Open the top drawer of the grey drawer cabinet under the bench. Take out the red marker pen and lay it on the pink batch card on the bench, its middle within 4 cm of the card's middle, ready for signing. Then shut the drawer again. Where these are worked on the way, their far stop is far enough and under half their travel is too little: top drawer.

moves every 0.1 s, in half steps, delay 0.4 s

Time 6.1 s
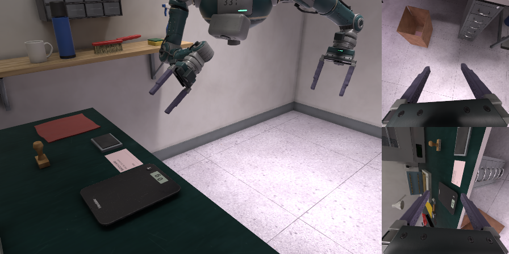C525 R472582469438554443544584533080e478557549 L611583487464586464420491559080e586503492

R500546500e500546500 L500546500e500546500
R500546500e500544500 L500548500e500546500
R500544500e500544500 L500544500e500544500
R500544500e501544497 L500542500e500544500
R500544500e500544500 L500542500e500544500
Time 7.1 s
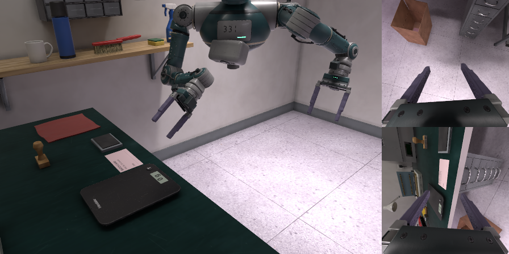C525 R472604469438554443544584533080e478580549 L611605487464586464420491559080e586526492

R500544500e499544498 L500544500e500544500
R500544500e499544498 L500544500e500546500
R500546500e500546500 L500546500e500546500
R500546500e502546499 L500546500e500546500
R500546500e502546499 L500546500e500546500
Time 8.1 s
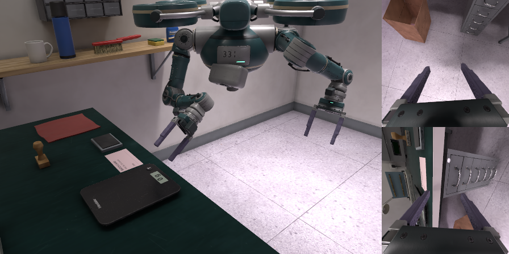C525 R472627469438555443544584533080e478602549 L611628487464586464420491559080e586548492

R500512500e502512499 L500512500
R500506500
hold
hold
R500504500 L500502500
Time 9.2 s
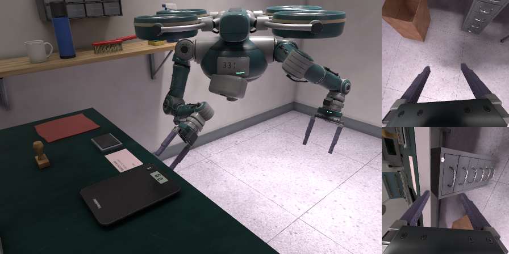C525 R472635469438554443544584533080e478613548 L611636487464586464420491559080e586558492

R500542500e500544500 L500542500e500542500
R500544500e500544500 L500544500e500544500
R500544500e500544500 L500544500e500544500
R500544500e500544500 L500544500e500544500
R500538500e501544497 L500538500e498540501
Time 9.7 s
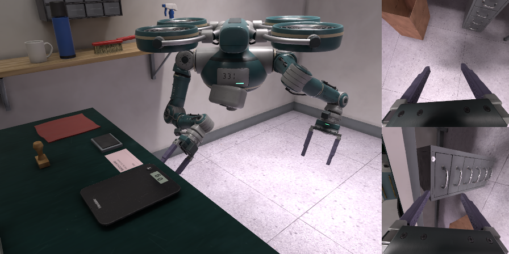C525 R472648469438554443544584533080e478623549 L611649487464586464420491559080e586570492

R500528500e500540496 L500528500e497532499
hold
R500502500
hold
hold
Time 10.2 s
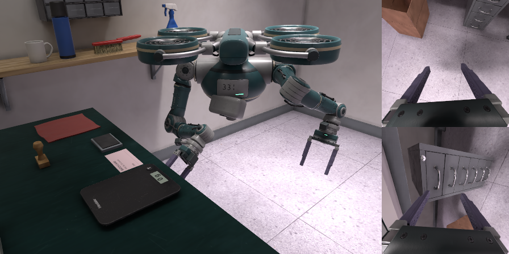C525 R472658469438555443544584533080e478634549 L611659487464586464420491559080e586580492

hold
R487506487500500500460
R471512473502500499460
R452516455502502499460
R443520444
R432526434502500496461
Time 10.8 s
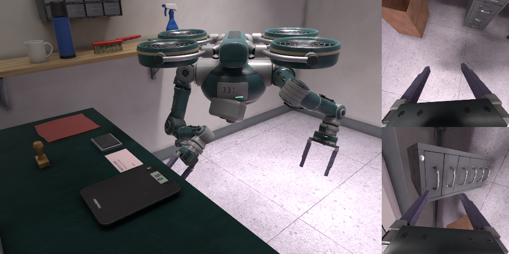C525 R472659469438554443544584533080e478637548 L611660487464586464420491559080e586582492

R428530432
R431532437
R442534447502500499500
R456532461
R469526474
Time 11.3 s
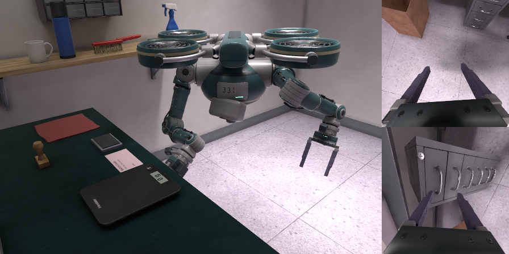C525 R461663458438556444545583533057e476634542 L611660487464586464420491559080e586582492

R477522482
R481518486
R489510490
hold
hold
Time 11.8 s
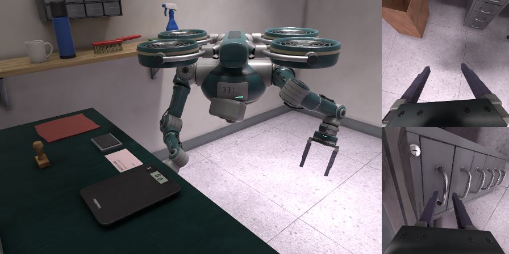C525 R448671446439557446546582534036e475628533 L611660486464586464420491559080e586582492

R500500500499500498464
R500500500
hold
hold
hold
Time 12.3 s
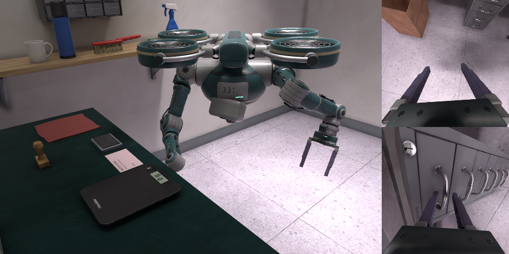C525 R445673444439557445546582534036e476627531 L611660487464586464420491559080e586582492

hold
hold
hold
hold
hold
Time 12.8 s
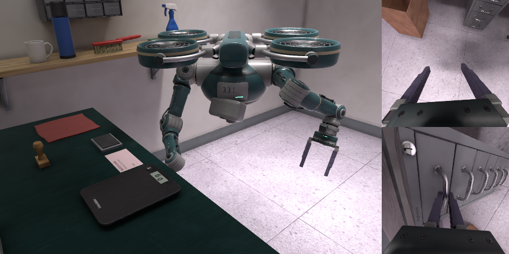C525 R445673444439557445546582534012e476627531 L611660487464586464420491559080e586582492

R513502509
R522500517
R532500525
R540500529
R550500537
R558500543
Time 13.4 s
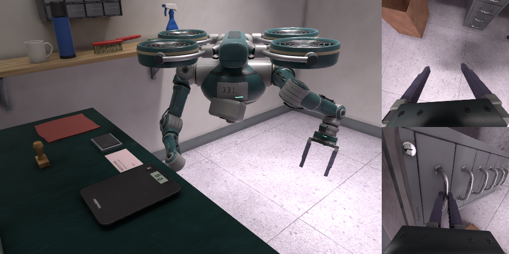C525 R446673444439557445547582533011e476627531 L610660486464586464420491559080e586582492

R570500550
R576502556
R583502559
R583502559
R583502559
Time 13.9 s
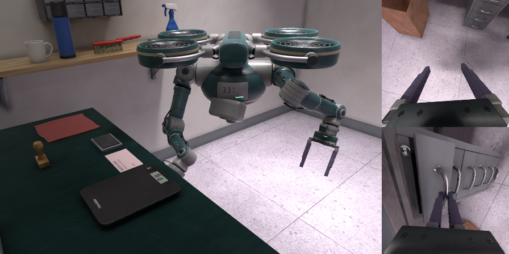C525 R456673452439557445547582533011e477632538 L611660486464586464420491559080e586582492

R584502561
R584502561
R584502561e534510523
R584502561
R583502559
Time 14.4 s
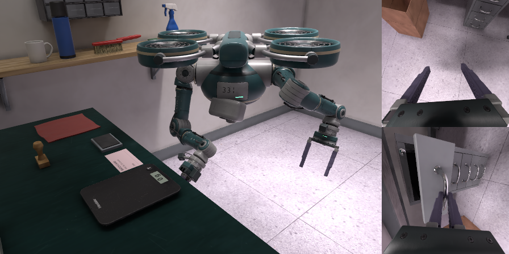C525 R477673467439557445547582532011e484638547 L611660486464586464420491559080e586582492

R579502557
R573502551
R556502540e537500521
R539502527e534500523
R520502513e522500517
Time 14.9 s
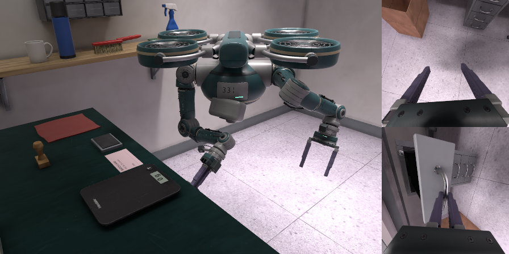C525 R497673482439556445547582532011e493641554 L611660486464586464420491559080e586582492

hold
hold
R503502501506498501525
hold
hold
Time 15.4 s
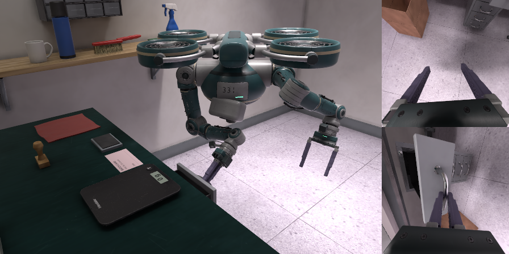C525 R507673489439557445547582532011e502641560 L611660487464586464420491559080e586582492

hold
hold
hold
R501498502
R515488512
R527476521499498503500e521498518
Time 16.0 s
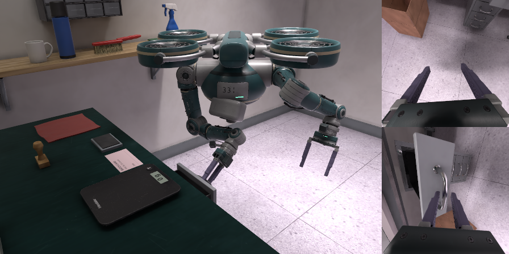C525 R507673489439557445547582534033e503641560 L611660487464586464420491559080e586582492

R529470519492492514500e523498525
R523470514487484527500
R521470503484478539500
R522468493485474543500e505500511
R525462477485472543500e502500503
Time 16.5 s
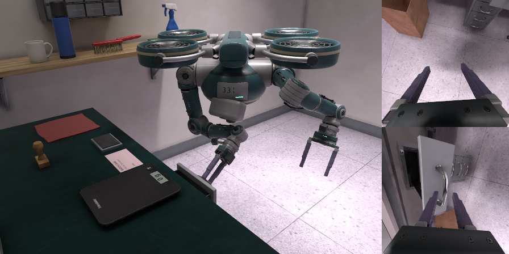C525 R510670492439556444545582534036e504641561 L611660486464586464420491559080e586582492

R529460463488468541500
R528454440496464538500
R522452419505462537500
R511452403514464534500
R502456395525468532500
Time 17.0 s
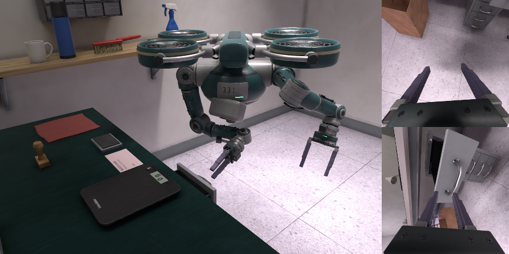C525 R516663491438531428513595529036e506641565 L611660487464586464420491559080e586582492

R488462396533472529500
R475468405538476526500
R460478419544482524500
R450486432547486525500
R442494447548490524500
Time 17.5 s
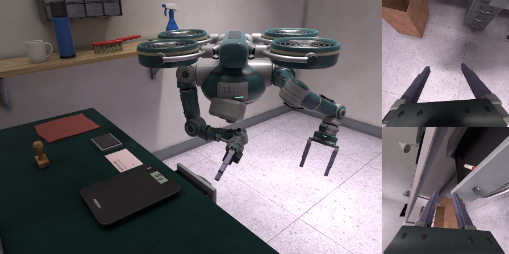C525 R520650468456521413471589535036e501641554 L611660487464586464420491559080e586582492

R434500459548492524500
R426508474548492524500
R418518486548490524500
R412532499547490522500
R411544509547488522500
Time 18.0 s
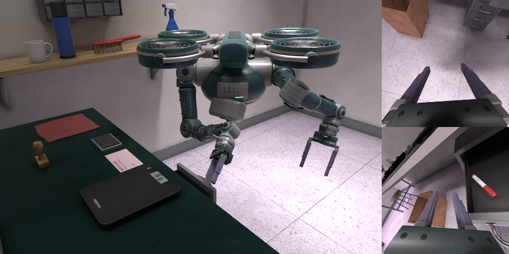C525 R509646451460544420448562559036e496636539 L611660487464586464420491559080e586582492

R421556517541484519500
R431562518532480517500
R453556516523482514500
R472544508514486510500
R490524504
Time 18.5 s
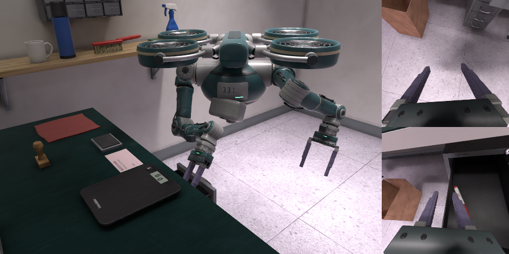C525 R488653449456565438434523571036e487630531 L611660487464586464420491559080e586582492

R498510501503498501500
hold
hold
hold
R497512502501494502500
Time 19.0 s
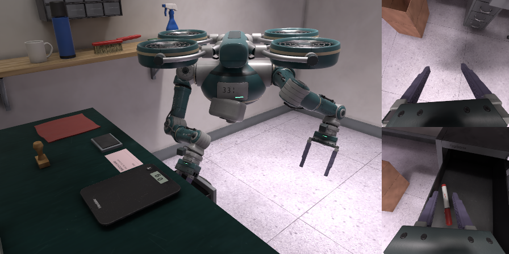C525 R479664451457570443424507565036e479631534 L611660487464586464420491559080e586582492

R496526505504488502500
R494540506505484504500
R496544505506482506500
R498542501503482505500
R502536496502482503500
R504528495501486502500
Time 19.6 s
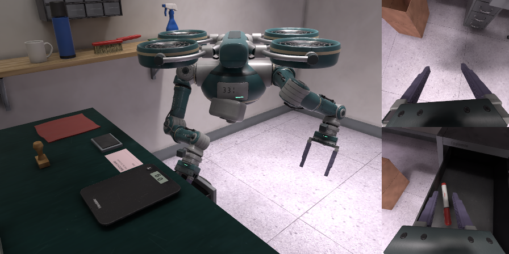C525 R479665451458570443423505564036e478631535 L611660486464586464420491559080e586582492

R502522496501490502500
hold
R502504499
hold
R502500499500500500495
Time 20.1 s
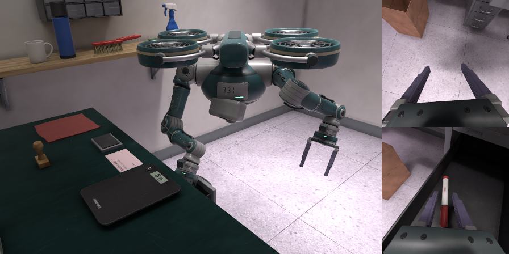C525 R479676452464571439414500551036e476632538 L611660487464586464420491559080e586582492

R500500500
hold
R500500500500500500495
R500500500500500500495
R500500500500500500495
R500500500500500500495
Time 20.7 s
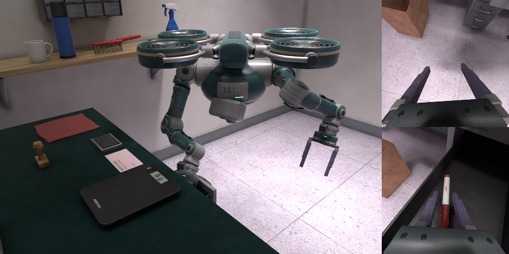C525 R479677451465571438413500549034e476632538 L611660487464586464420491559080e586582492

R500500500500500500495
R500500500500500500495
R500500500500500500495
R500500500500500500495
hold
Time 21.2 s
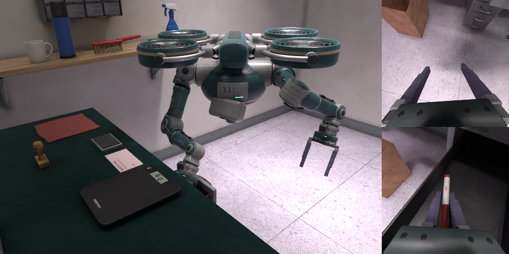C525 R479677451465571438413500549021e476632538 L611660487464586464420491559080e586582492

R500500500500500500495
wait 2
R506482506499500498500
R513462513498502497500
R518440521496504498500
R521422525494504499500
R523404528493504497500
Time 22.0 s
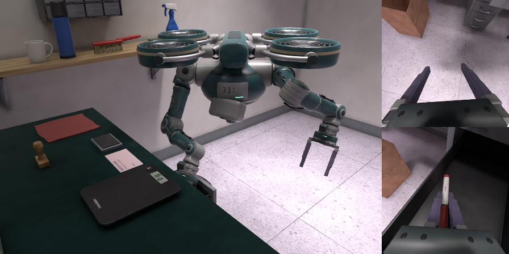C525 R479677451465571438413500549016e476632538 L611660487464586464420491559080e586582492

R524392530493500497500
R521384529493496500500
R514380526490492504500
R505378523487484506500
R494376516485478510500
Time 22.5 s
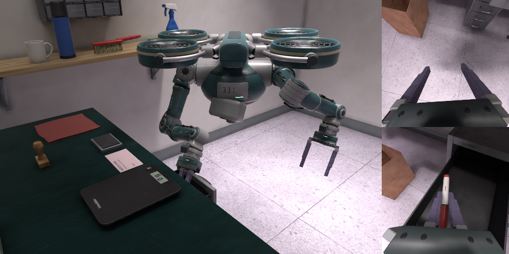C525 R484662456466569436414504550016e473632540 L611660487464586464420491559080e586582492

R470382509481478512500
R446392501480484513500e450468503
R421412491488498508500
R403436481503512501500
R390458473514514496500
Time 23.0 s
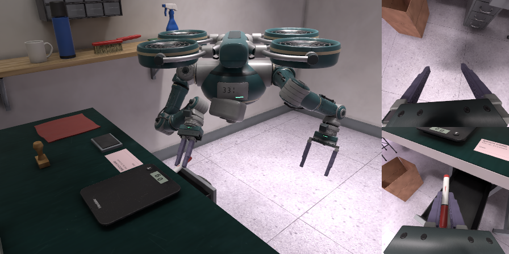C525 R486632463472562427409506541016e468627536 L611660487464586464420491559080e586582492

R387470468521510496500
R397482468521504496500
R411488472519500497500e462440493
R431496477515498498500e465446501
R449498483512498500500e477460501
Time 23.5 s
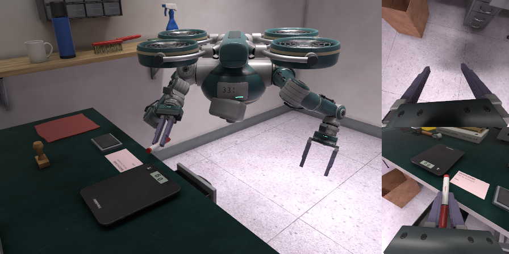C525 R470613461470557423408504539016e458617534 L611660487464586464420491559080e586582492

R475500490
R492500498503500501500
R500500500
hold
hold
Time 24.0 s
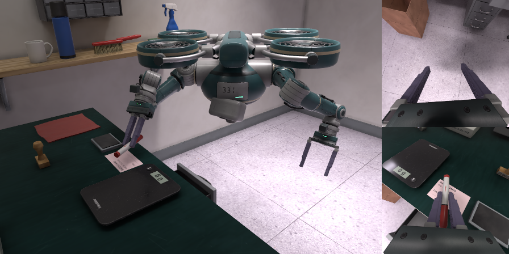C525 R447610454471570434409500541016e450605532 L611660487464586464420491559080e586582492

R491516494
R484530489
R481536489
R486530490
R491526494
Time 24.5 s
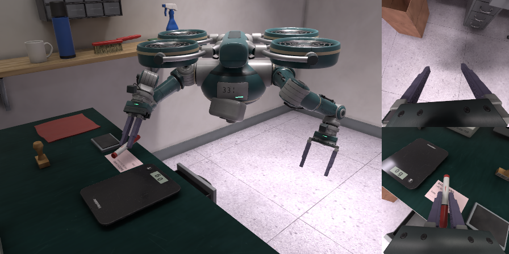C525 R445610453471571436409499540016e450604532 L611660487464586464420491559080e586582492

R495520496500500500520
R497514499
hold
hold
hold
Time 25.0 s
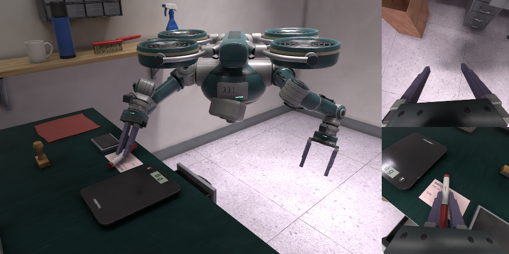C525 R442617451471571436408499540016e449606534 L611660487464586464420491559080e586582492

hold
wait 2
R504482507
R507462515499502503500
R508448521495508515500
R512446523494514528500
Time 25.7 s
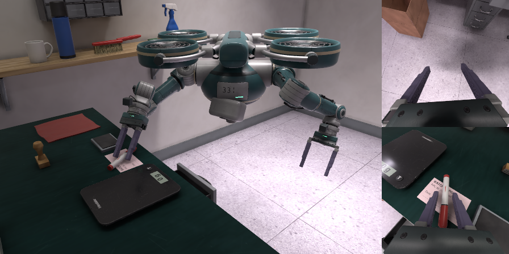C525 R441619451471571436409499540036e449607534 L611660487464586464420491559080e586582492

R525454524489514535500
R541468524487508539495
R563494521481500538500
R578520519477490534500
R587544518473482524500
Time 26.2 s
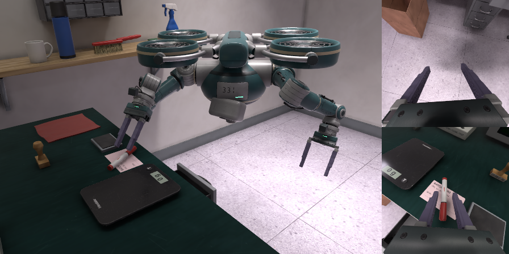C525 R443610454461566436411492545036e449605533 L611660487464586464420491559080e586582492

R588558520474476514500
R587568525477472505500
R586572531478472500500
R582572536480474494500
R581572541482474490495
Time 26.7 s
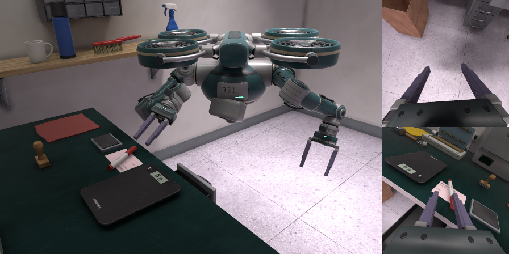C525 R457608459446542427416475547036e451611535 L611660486464586464420491559080e586582492

R574572550488476489500
R570572557491480487495
R564570566494484487500
R558568572498490485495
R549568580503496486500
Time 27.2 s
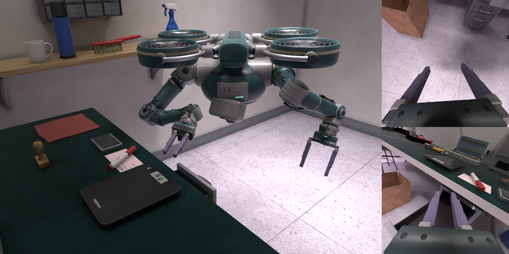C525 R480627468466524409406483531026e452622549 L611660487464586464420491559080e586582492

R539566587508504486495
R526566593513512487500
R515566590519520488497
R499570581522530490500
R484572565525536491500
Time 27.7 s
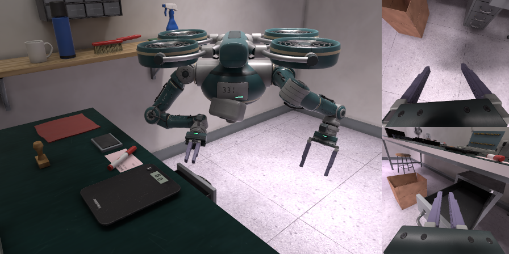C525 R494643483479523405402494520016e456629563 L611660487464586464420491559080e586582492

R472574534522534490500
R467572507519530493500
R470558491513522494500
R481540486508514495500
R491520489
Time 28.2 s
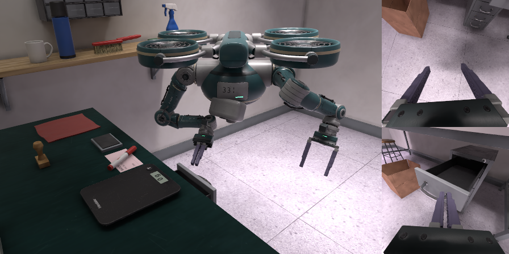C525 R498660504468538413406500535006e466635574 L611660487464586464420491559080e586582492

hold
hold
hold
R487500491
R475500483
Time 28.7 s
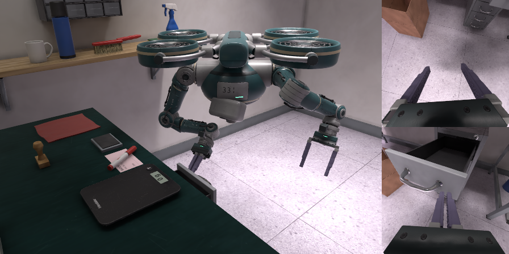C525 R492674505454550426415500553006e470637573 L611660487464586464420491559080e586582492

R461500473
R450500463
R433500450
R419498440
R411498435
